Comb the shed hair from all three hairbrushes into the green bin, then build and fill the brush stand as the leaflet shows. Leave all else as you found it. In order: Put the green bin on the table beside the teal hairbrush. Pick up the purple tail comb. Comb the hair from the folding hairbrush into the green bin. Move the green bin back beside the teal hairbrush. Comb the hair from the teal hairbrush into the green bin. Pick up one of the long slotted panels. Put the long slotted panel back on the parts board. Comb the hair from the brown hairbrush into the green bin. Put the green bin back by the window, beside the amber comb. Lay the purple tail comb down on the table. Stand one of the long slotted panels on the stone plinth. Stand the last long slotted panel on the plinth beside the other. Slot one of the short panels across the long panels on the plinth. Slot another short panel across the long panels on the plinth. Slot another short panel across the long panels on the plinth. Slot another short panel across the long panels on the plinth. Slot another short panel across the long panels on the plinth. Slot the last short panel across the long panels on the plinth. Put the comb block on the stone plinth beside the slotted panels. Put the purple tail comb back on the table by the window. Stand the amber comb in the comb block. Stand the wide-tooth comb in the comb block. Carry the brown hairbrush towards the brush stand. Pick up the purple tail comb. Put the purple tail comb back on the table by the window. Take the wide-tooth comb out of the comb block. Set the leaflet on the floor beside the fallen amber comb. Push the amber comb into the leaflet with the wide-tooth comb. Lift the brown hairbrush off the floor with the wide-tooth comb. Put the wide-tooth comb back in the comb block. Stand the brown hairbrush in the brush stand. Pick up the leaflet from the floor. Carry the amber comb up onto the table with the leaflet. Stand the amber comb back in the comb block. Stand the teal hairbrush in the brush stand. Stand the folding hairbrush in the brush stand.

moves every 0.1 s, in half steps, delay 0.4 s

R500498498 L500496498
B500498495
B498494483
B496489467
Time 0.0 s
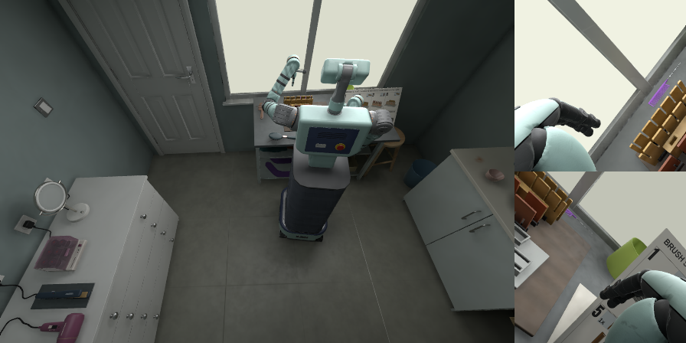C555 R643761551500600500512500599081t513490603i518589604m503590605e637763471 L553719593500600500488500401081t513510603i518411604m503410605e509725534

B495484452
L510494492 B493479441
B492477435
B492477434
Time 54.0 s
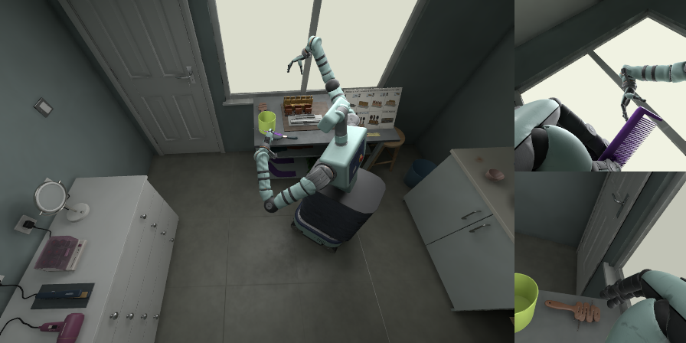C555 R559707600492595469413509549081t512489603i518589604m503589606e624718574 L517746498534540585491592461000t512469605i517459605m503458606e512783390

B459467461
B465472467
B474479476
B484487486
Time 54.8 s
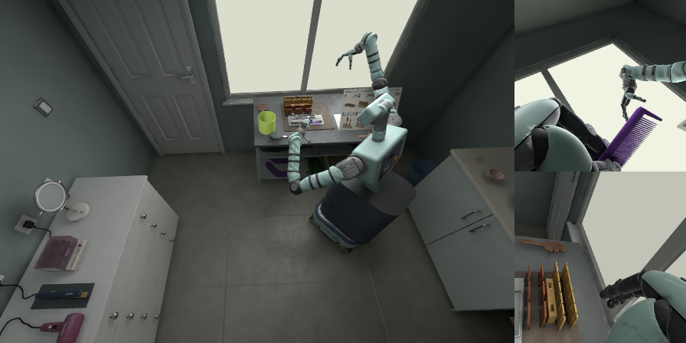C555 R644707611484594471426508566081t512489603i518589604m503589606e696718571 L580745521551540576482591464000t512469605i517459605m503458606e549784416

B484455469
B481447464
B480444461
B480444460
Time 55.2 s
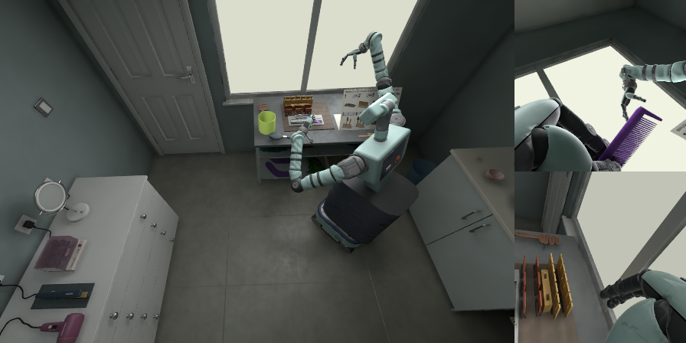C555 R649707613485595472427509568081t512489603i518589604m503589606e707719573 L583746524553540575482592464000t512469605i517459605m503458606e554784423

B482447462
B484452467
B487461473
B490472481
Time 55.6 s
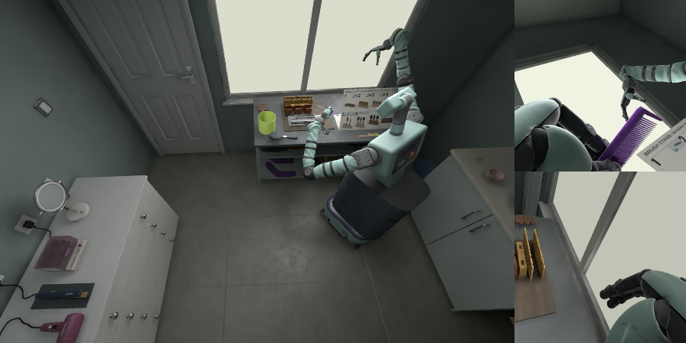C555 R696707624481594474436508576081t512489603i518589604m503589606e744719577 L620745543561540568477591467000t512469605i517459605m503458606e575783443

B495486490
hold
L488500497t501487495i500505498m501504497
hold
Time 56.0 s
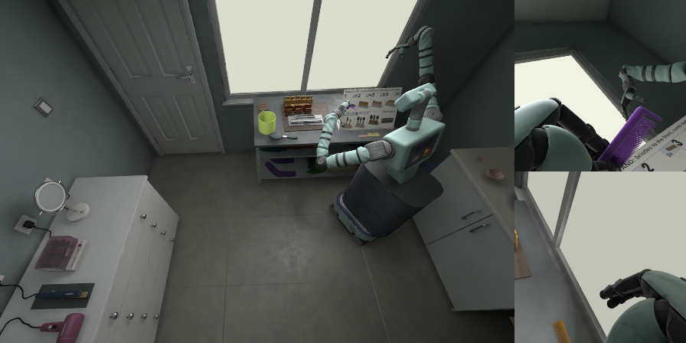C555 R736707629478594475444508582081t512489603i518589604m503589606e778718577 L652745556568541561473591469000t512469605i517459605m503458606e597783462

hold
hold
hold
hold
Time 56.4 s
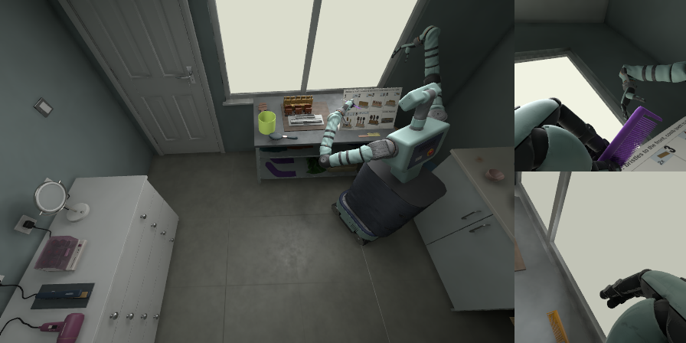C555 R741707629478595476445508583081t512489603i518589604m503589606e784718577 L656746558569540560474592469000t512469604i518459605m503458606e601784464

R497498496t500502501i500499500
R503510499498502499500t500511501i499494501m500494499
R508524502498506499500t500516501i500489501m500489500
R514546504496510498500t500512501i500486501m500488500
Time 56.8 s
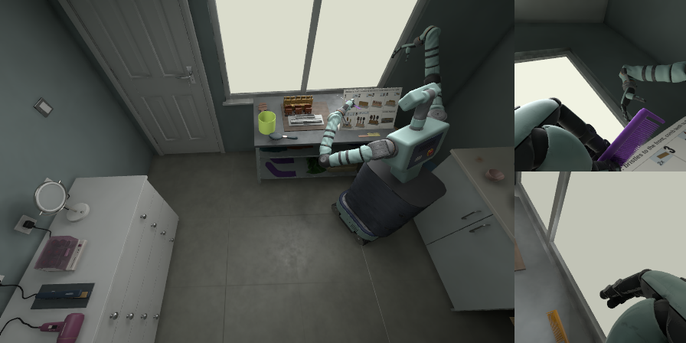C555 R742707629478594476445508583081t512489603i518589604m503589606e784719577 L657745558569540560473591470000t512469604i518459605m503458605e601783465

R515566505496512498500t501508500i500488500m500488500
R515582505496514498500i500495500m500489500
R515592505498516499500t500502498i500496500m500495500e536576495
R513596501503516499500t500497500i500498500m500499500e535582492
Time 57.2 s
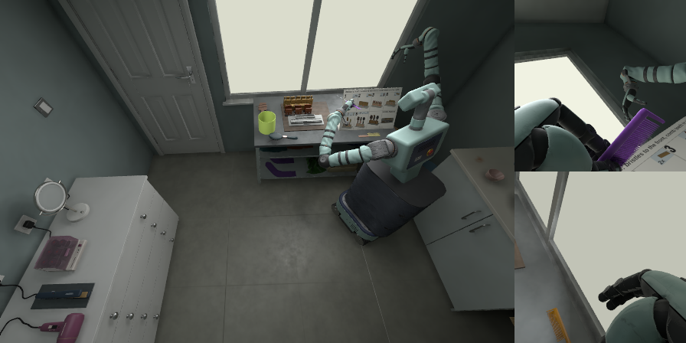C555 R742710630478594476447509584074t512497604i518583605m503584605e786721577 L656745558569540560473591469000t512469604i518459605m503458605e601783465

R512596499504516500500t500503500i500493500m500498500e535578486 Lt502487496i499504499
R510596498504516500500t500502500i500499500m500498500e531576481
R510594498504516500500i500499500e525572479
R508598497505516498500e522572477 Li499507498
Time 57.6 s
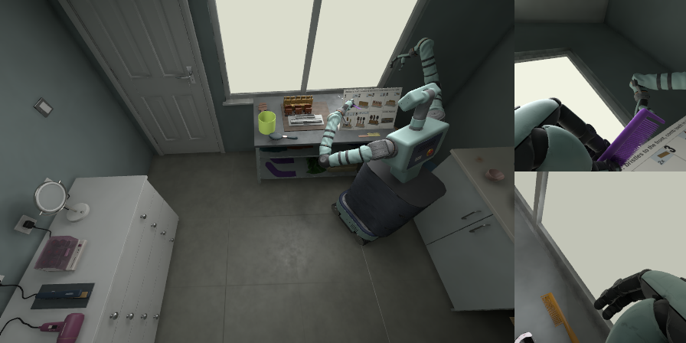C555 R745728631476594476456512589053t513505605i518572605m503571605e794735576 L656745558569540560473591469000t512469604i518459605m503458605e601783465

R507598499505516498500t500504500i500497500m500498500e516572475
R507596499504516500500t500502500i500501500m500500499e511572472
R508594497504516500500t500502500i500499500m500499500e507568470
R506590496504514500500i500502500m500501500e503564470
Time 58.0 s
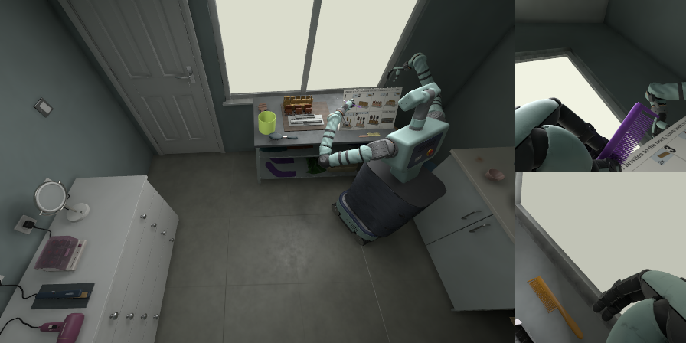C555 R747750632474595483468508594049t513507605i518569605m504569605e803752571 L657745558569540560473591469000t513468604i518457606m503458605e601783465

R502584496504512500500i500501500
R495570496503508499500
R493554497503504499500
R493536497
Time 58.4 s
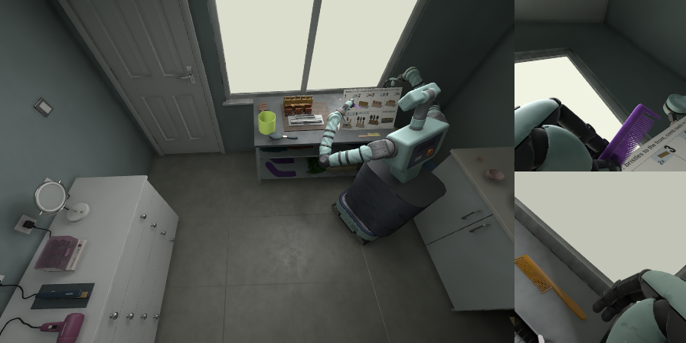C555 R749772632472596490480504598046t513509605i518568605m504568605e807767564 L656745558569540560473591469000t513468604i517458605m503458605e601783465

R494520495
R497506496
hold
hold
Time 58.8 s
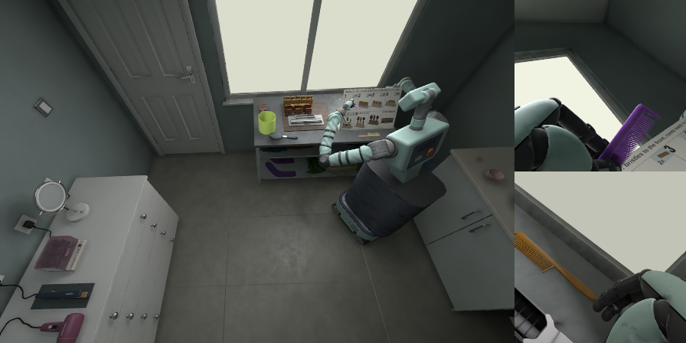C555 R749788632472596494487502599047t513510605i518569605m504569605e807777559 L657745558569540560473591469000t513468604i517458605m503458605e601783465

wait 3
R501494498
hold
R501496498
hold
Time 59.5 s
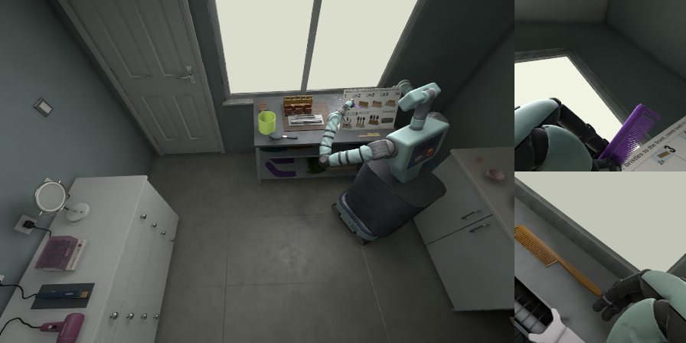C555 R748791632472596495487502599047t513510605i518569605m504569605e807779558 L656745558569540560473591469000t513468604i517458605m503458605e601783465

hold
R499504497500502500500
R497514496
R495524496500504500500
R494530495
R494530495500502500500
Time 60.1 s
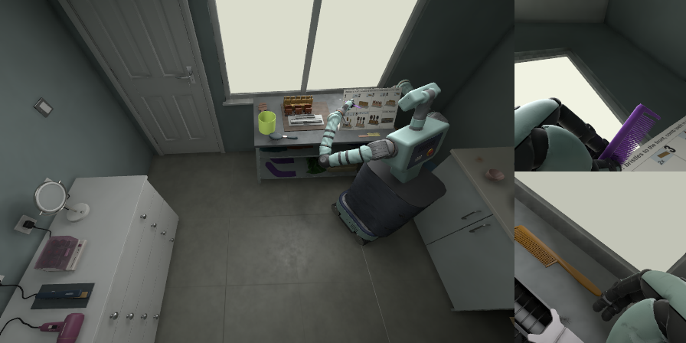C555 R748791632472596495487502599047t513510605i518569605m504569605e807779558 L656745558569540560473591469000t513468604i517458605m503458605e601783465

R494526495
R494518495
R497510496
R499504497
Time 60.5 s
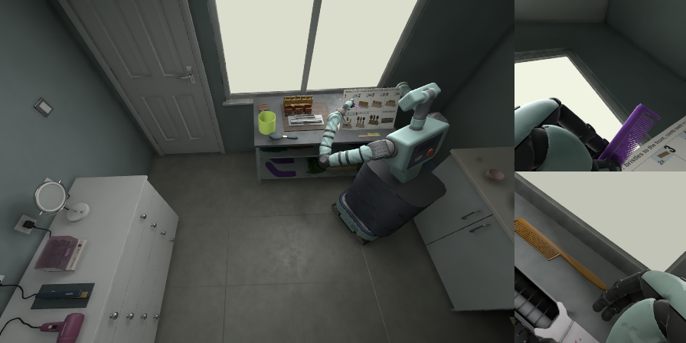C555 R747797632472596495489502599047t513510605i518569605m504569605e806782557 L656745558569540560473591469000t513468604i517458605m503458605e601783465

hold
hold
hold
Rt500505500i500495500m500495500 Lt500488495i500507497m500503498
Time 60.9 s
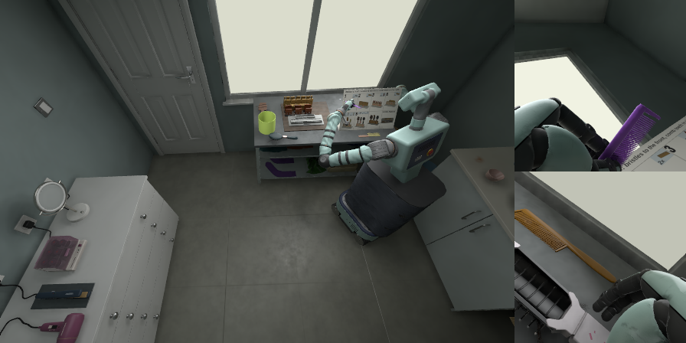C555 R746802631472596495489502599047t513510605i518569605m504569605e805784555 L656745558569540560473591469000t513468604i517458605m503458605e601783465

hold
Ri500495500m500495500
Rt500504500i500495500m500495500 Li499504499m500504499
Rt500504500i500495500m500495500
Rt500504500i500494500m500495500
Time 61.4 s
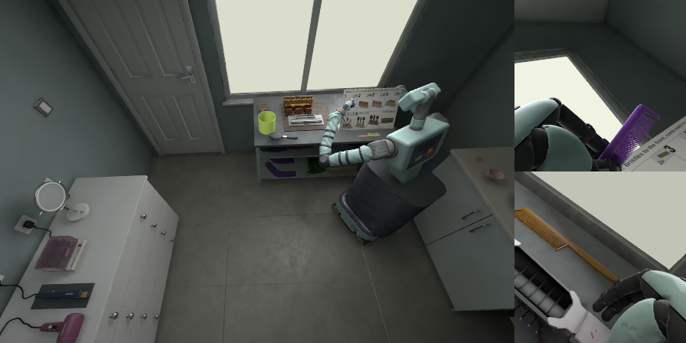C555 R746802631472596495489502599045t513510605i518568606m504568605e805784555 L656745558569540560473591469000t513469604i518458605m503458605e601783465

Rt500505500i500494500m500495500
Rt500505500i500494500m500495500
Rt500501500i500498500m500499500
Rt500507498i500496498m500499499
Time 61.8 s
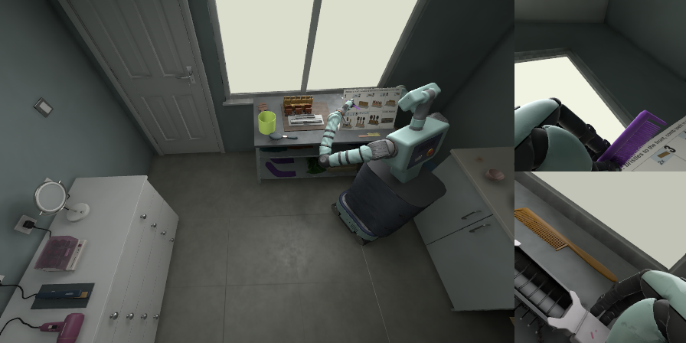C555 R746802631472596495489502599033t513516605i518561606m504561605e805784555 L656745558569540560473591469000t512469604i518459605m503457606e601783465

Rt500513497i500493498m500498499
Rt501515496i499491497m500496498
hold
Rt501514497i499490498m500495499
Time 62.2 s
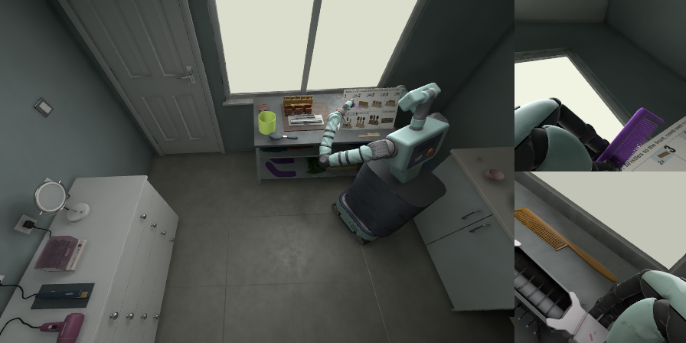C555 R746802631472596495489502599028t513517605i518557606m504558606e805784555 L656745558569540560473591469000t512469604i518459605m503457606e601783465

Rm500495499
hold
hold
hold
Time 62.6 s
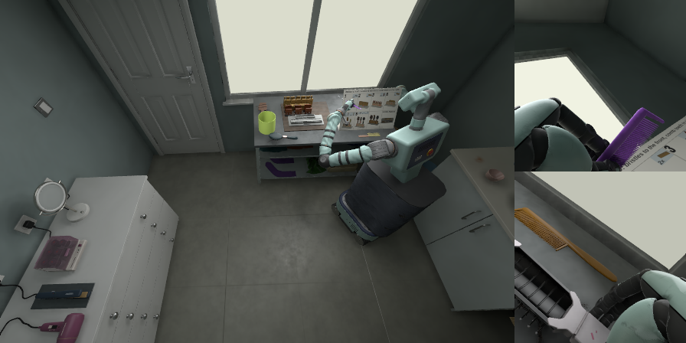C555 R746802631472596495489502599026t513519604i517557605m503558605e805784555 L656745558569540560473591469000t512469604i518459605m503457606e601783465

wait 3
Lt502487496i500505498m501504498
R499494497
R499490497
R501482498
R501470498e492492512
R501458498e493488514
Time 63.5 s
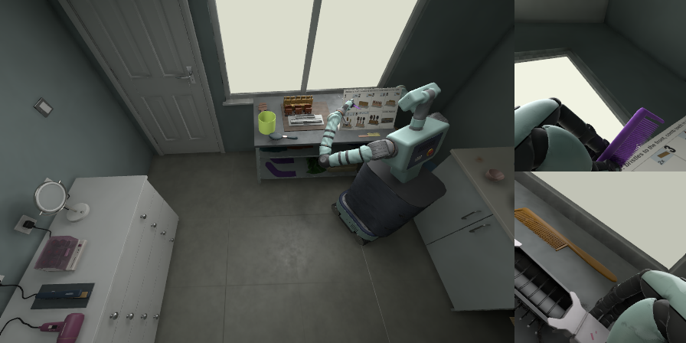C555 R746802631472596495489502599026t513519604i517557606m503558605e805784555 L656745558569540560473591469000t512469604i518459605m503457606e601783465

R499450497
R499446497
R501448498
R501458498
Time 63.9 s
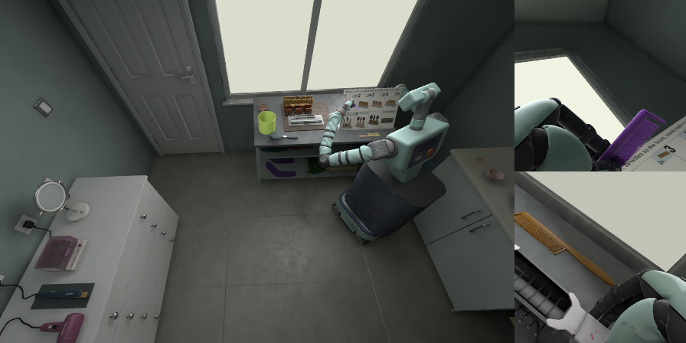C555 R746799631472596495490502599026t513519604i517557606m503558605e805783556 L657745558569540560473591469000t512469604i518459605m503457606e601783465

R501470498t501514497m500493498
R501480498
hold
Lt503487495i499504499m500505497
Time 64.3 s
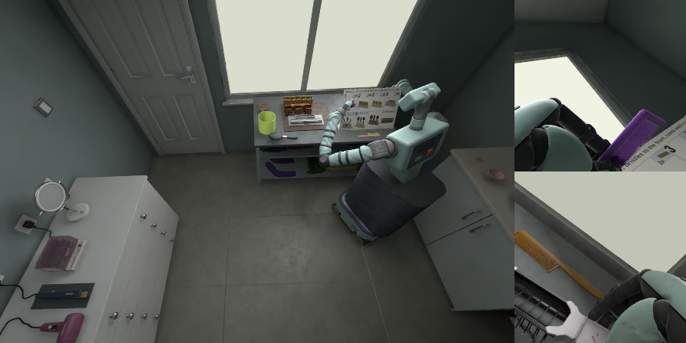C555 R746788631472596495489502599024t513520604i517555605m503558605e805778560 L656745558569540560473591470000t512469604i518459605m503457606e601783465

hold
hold
R496486500498500499500
R491474500496498498500 Lt501489496i499508497m501503498
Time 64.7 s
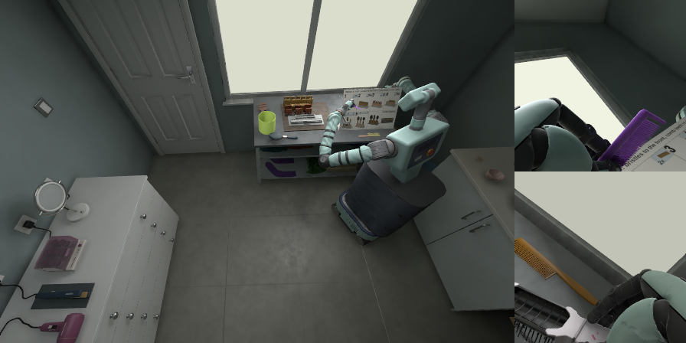C555 R746784631472596495489502599023t513521604i517554605m503558606e806776561 L656745558569540560473591469000t512469604i518459605m503457606e601783465

R485458504495494496500
R480444506494492495500t500513497i500493498m501492497
R474430508492492494500
R472422509492492494500e453444544
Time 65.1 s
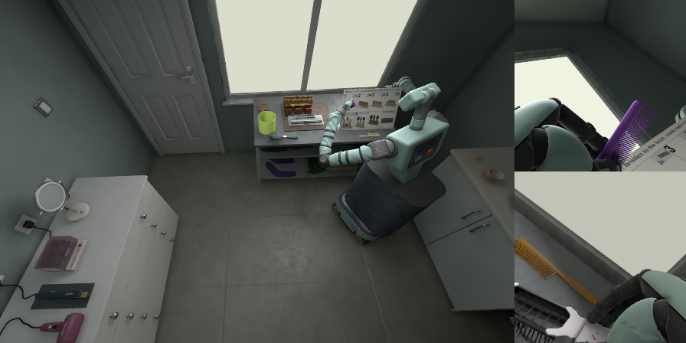C555 R745784631472596494489503599023t513521604i517554605m503558606e805775562 L657745558569540560473591469000t514468604i518457606m503458605e601783465

R469418510492490494500e445442543
R469418510490490493500e442436539
R470418508490490493500e442434535
R470418508493490492500
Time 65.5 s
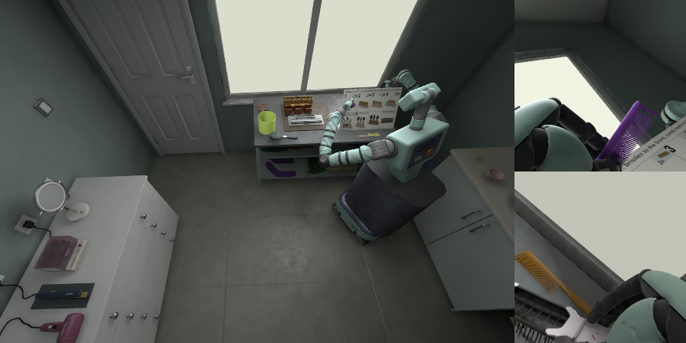C555 R741773633476596488484508598023t513521604i517554605m503558606e801765569 L657745558569540560473591469000t514468604i518457606m503458605e601783465

R469420510493490492500
R469420510492490494500
R473428505492492494500
R477438502494494495500
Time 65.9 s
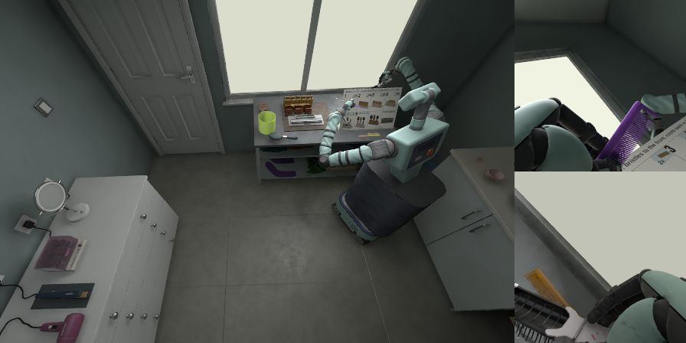C555 R735756635483596479478517596023t513521604i517553605m503558606e789751577 L656745558569540560473591469000t514468604i518457606m503458605e601783465

R483454503497494496500
R490468502499496497500
R496484498
Lt500489496m500504498
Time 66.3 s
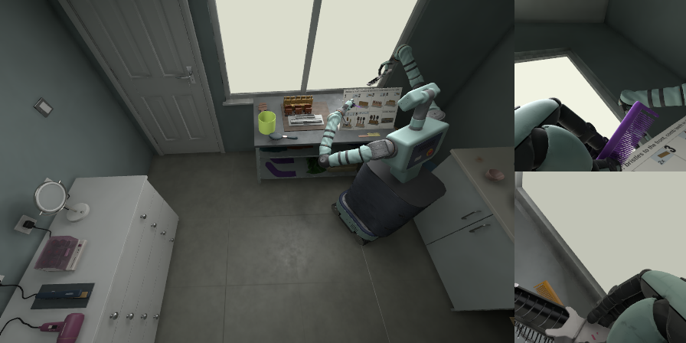C555 R728740638490595471472525592023t513521604i517553605m503558606e775735581 L656745558569540560473591469000t514468604i518457606m503458605e601783465

hold
R502496496
hold
B502507504
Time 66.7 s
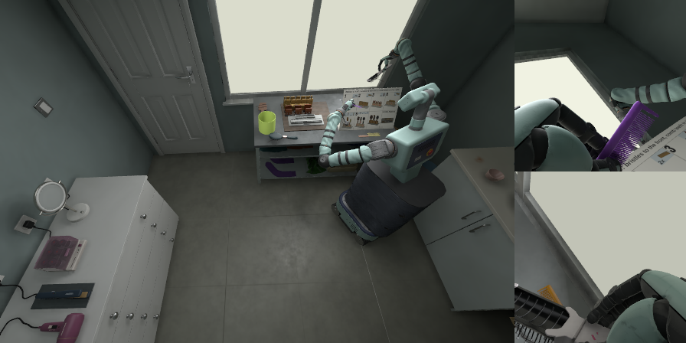C555 R725733639493595468470528591023t513521604i517553605m503558606e768727581 L656745558569540560473591470000t514468604i518457606m503458605e601783465

B506519511
B510532519
B513543526
B516551530
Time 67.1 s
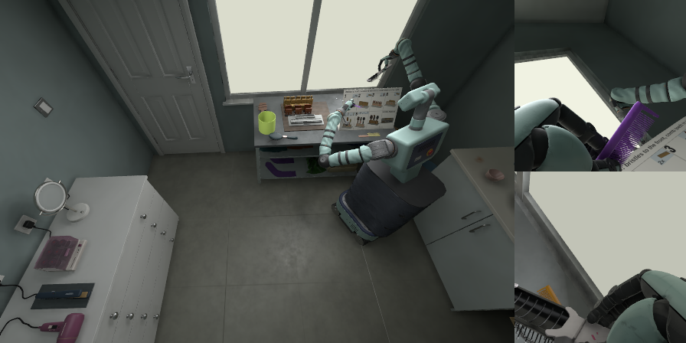C555 R725733639493595469470528591023t513520604i517553605m503558606e768728581 L656745558569540560473591469000t513468604i518457606m503458605e601783465

B517556533
B517558534
B516556533
R503494495500500500500 B515550530
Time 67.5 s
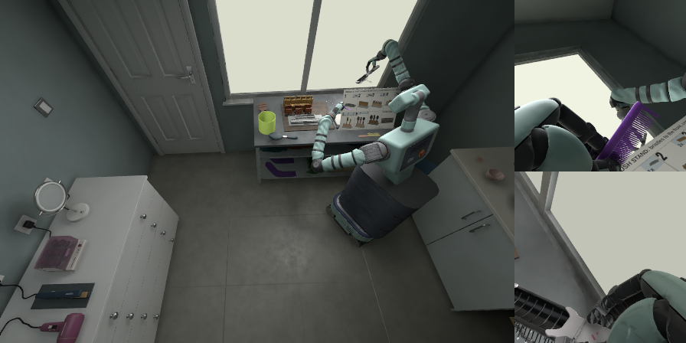C555 R697733635495595468464528589023t513520604i517553605m503558606e748727580 L633745550565540565476591468000t513468604i518457606m503458605e587784455

R505496496 B513542525
B509531518
Rt499513497i500494498m500491497 B505517511
B504507506
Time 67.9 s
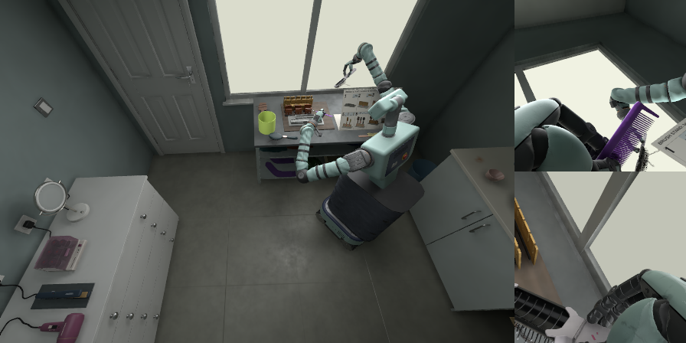C555 R653733626498595468455528585023t513520604i517553605m503558606e710728576 L598745534558540571479592466000t513468604i518457606m503458605e562783436

B509508507
B518517514
Lt499489496m501504499 B527527523
B535534530
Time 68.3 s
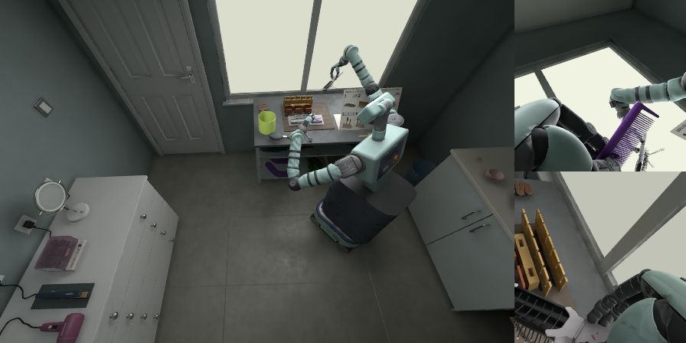C555 R633732619500595468451528583023t513520604i518553605m503558606e689727572 L583745526555540574481592465000t513468604i518457606m503458605e549783424

B540539534
B541542535
B540541534
B537537532
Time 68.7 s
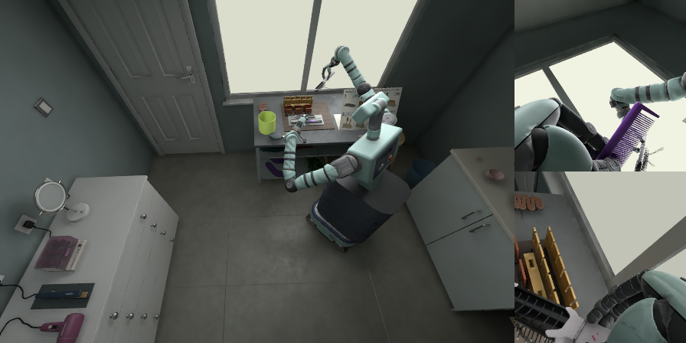C555 R612733619501595468446528580023t513520605i518553605m503558606e672727574 L567745523550540576482591463000t513468604i518457606m503457606e540784419

B532532528
B524524520
B514514512
hold
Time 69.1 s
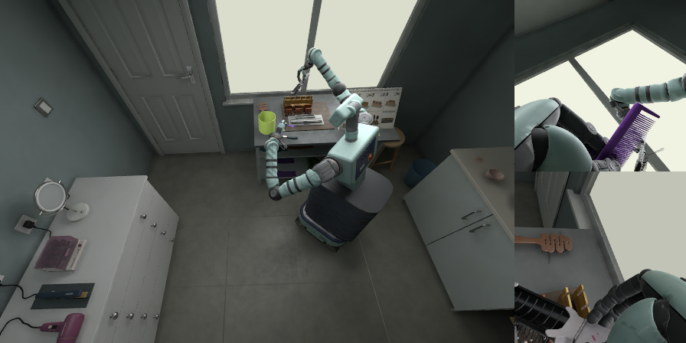C555 R572733614505595468440528574023t513520605i518553605m503558606e633727575 L536746514543540581486591462000t513468604i518457606m503457606e518783407

hold
hold
hold
hold
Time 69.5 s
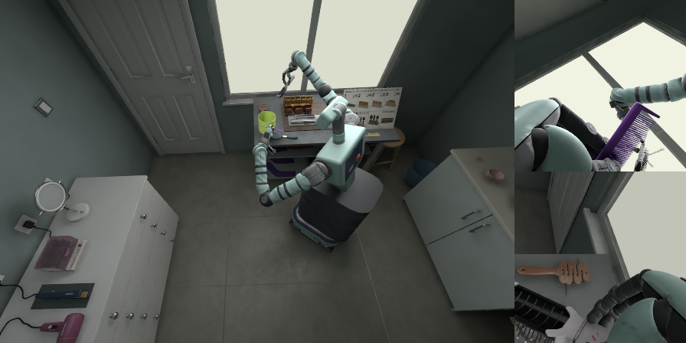C555 R544733608507595469435528570023t513520605i518553605m503558606e610727573 L515746505538540584489592461000t513468604i518457606m503457606e505783398

hold
Lt500490496m500505497
hold
hold
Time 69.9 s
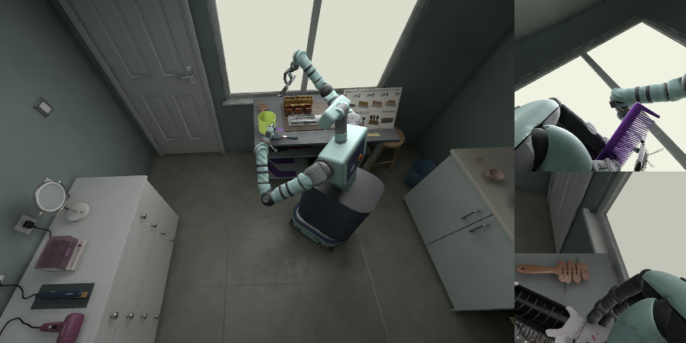C555 R547733608507595468435528570022t513520605i518553605m503558606e609727573 L517745506538540583488591461000t513468604i518457606m503457606e505783398

hold
hold
hold
hold
